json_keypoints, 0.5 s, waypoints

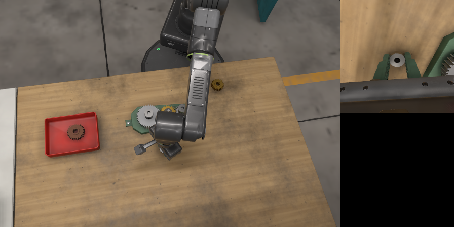R 708 53 16, 0 0 -100, -62 -79 0, 28. Base. Camera 952 85 929, -38 -5 -92, -29 96 7
{"arm": {"points": [708.1, 52.8, 136.0, 723.3, 72.1, 16.1, 693.5, 34.0, 15.9]}, "base": [0.0, 0.0, 0.000]}

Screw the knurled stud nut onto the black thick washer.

{"arm": {"points": [708.8, 52.9, 186.0, 720.1, 68.0, 66.0, 696.7, 38.1, 66.0]}, "base": [0.0, -0.2, 0.000]}
